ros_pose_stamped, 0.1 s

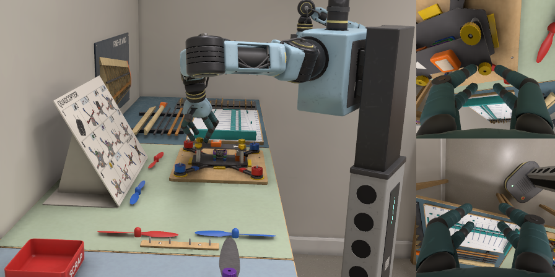R 325 -423 254, 0 0 -100, -70 71 0, 42, tips 19 -29 131, 19 29 131, -19 29 131, -19 -29 131. L 403 176 87, 8 -34 -94, 97 23 0, 27, tips 18 22 131, 19 -22 131, -19 -22 131, -19 21 131. Base. Camera -486 1550 509, 51 -82 -26, -84 -54 2
right_pose: {position: {x: 0.3252, y: -0.4227, z: 0.2542}, orientation: {x: -0.379, y: 0.925, z: -0.001, w: 0.001}}
right_gripper: {position: 0.0420}
right_thumb: {thumb_x: 0.0186, thumb_y: -0.0292, thumb_z: 0.1306}
right_index: {index_x: 0.0186, index_y: 0.0290, index_z: 0.1314}
right_middle: {middle_x: -0.0186, middle_y: 0.0290, middle_z: 0.1314}
right_ring: {ring_x: -0.0186, ring_y: -0.0290, ring_z: 0.1314}
left_pose: {position: {x: 0.4034, y: 0.1760, z: 0.0875}, orientation: {x: 0.610, y: 0.772, z: -0.110, w: 0.138}}
left_gripper: {position: 0.0274}
left_thumb: {thumb_x: 0.0183, thumb_y: 0.0219, thumb_z: 0.1307}
left_index: {index_x: 0.0186, index_y: -0.0217, index_z: 0.1315}
left_middle: {middle_x: -0.0186, middle_y: -0.0218, middle_z: 0.1311}
left_ring: {ring_x: -0.0186, ring_y: 0.0215, ring_z: 0.1309}
base: {forward: 0.0000, left: 0.0000, turn_left: 0.000}

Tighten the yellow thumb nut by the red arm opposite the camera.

right_pose: {position: {x: 0.3254, y: -0.4231, z: 0.2543}, orientation: {x: -0.379, y: 0.925, z: 0.000, w: 0.001}}
right_thumb: {thumb_x: 0.0186, thumb_y: -0.0299, thumb_z: 0.1312}
right_index: {index_x: 0.0186, index_y: 0.0293, index_z: 0.1314}
right_middle: {middle_x: -0.0186, middle_y: 0.0293, middle_z: 0.1314}
right_ring: {ring_x: -0.0186, ring_y: -0.0293, ring_z: 0.1314}
left_pose: {position: {x: 0.4117, y: 0.1801, z: 0.0881}, orientation: {x: 0.326, y: 0.928, z: -0.058, w: 0.170}}
left_index: {index_x: 0.0186, index_y: -0.0215, index_z: 0.1315}
left_middle: {middle_x: -0.0186, middle_y: -0.0215, middle_z: 0.1313}
left_ring: {ring_x: -0.0186, ring_y: 0.0210, ring_z: 0.1305}
base: {forward: -0.0001, left: 0.0000, turn_left: 0.000}
